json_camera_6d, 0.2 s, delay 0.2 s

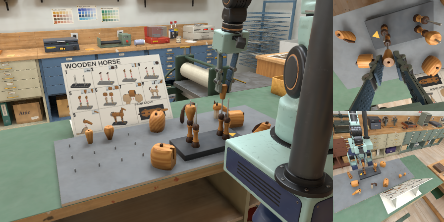R 193 -87 928, -4 88 48, -91 16 -37, 25. Base. Camera 479, -2 -93 -37
{"arm": {"position": [0.193, -0.087, 0.928], "rotation": [0.404, 0.455, -0.794, -0.914, 0.164, -0.371], "gripper": 0.025}, "base": [0.000, 0.000, 0.000]}

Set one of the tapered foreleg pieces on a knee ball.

{"arm": {"position": [0.194, -0.046, 0.945], "rotation": [0.403, 0.456, -0.794, -0.914, 0.163, -0.371], "gripper": 0.016}, "base": [0.000, 0.000, 0.000]}
